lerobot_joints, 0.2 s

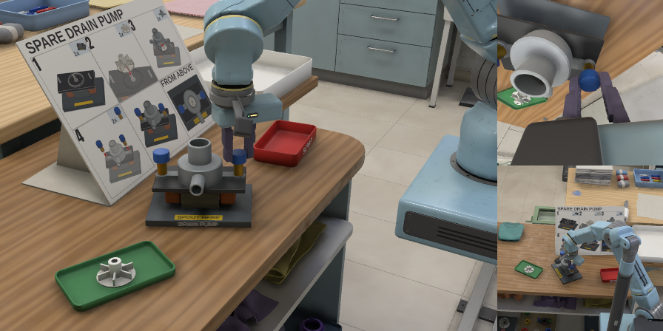R joints -48 33 -1 100 -15 53 71, 415 380 107, 2 0 -100, -60 -80 -2, 24. Torso joints 506. Camera -48 1151 547, 43 -78 -46, -87 -49 1
{"j1.pos": -47.9, "j2.pos": 33.5, "j3.pos": -0.8, "j4.pos": 100.2, "j5.pos": -14.6, "j6.pos": 52.8, "j7.pos": 70.7, "grip.pos": 33, "t1.pos": 506.1}

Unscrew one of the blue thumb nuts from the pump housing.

{"j1.pos": -43.6, "j2.pos": 33.8, "j3.pos": 6.4, "j4.pos": 100.1, "j5.pos": -19.7, "j6.pos": 53.8, "j7.pos": 49.0, "grip.pos": 0, "t1.pos": 505.9}
